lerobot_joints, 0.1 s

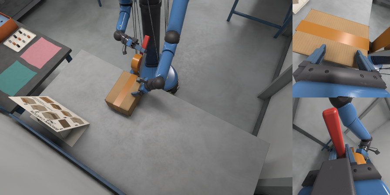R joints 8 -37 130 -98 63 44, 337 -54 222, 58 81 -10, 54 -29 79, 26. L joints -18 42 47 46 -92 87, 577 -115 133, -26 -68 -69, -93 36 0, 94. Torso joints 731. Base. Camera 1181 3 1239, -43 -4 -90, 1 100 -5
{"right_j1.pos": 8.3, "right_j2.pos": -37.1, "right_j3.pos": 130.3, "right_j4.pos": -98.3, "right_j5.pos": 63.2, "right_j6.pos": 44.0, "right_grip.pos": 28, "left_j1.pos": -17.9, "left_j2.pos": 41.5, "left_j3.pos": 47.4, "left_j4.pos": 46.3, "left_j5.pos": -91.6, "left_j6.pos": 87.0, "left_grip.pos": 100, "t1.pos": 731.5, "forward.pos": 0.0, "left.pos": 0.0, "turn_left.pos": 0.0}

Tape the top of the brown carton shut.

{"right_j1.pos": 10.3, "right_j2.pos": -34.4, "right_j3.pos": 131.4, "right_j4.pos": -100.2, "right_j5.pos": 66.3, "right_j6.pos": 52.0, "right_grip.pos": 0, "left_j1.pos": -18.2, "left_j2.pos": 41.4, "left_j3.pos": 46.3, "left_j4.pos": 45.6, "left_j5.pos": -90.5, "left_j6.pos": 86.4, "left_grip.pos": 100, "t1.pos": 731.0, "forward.pos": 0.0, "left.pos": 0.0, "turn_left.pos": 0.0}
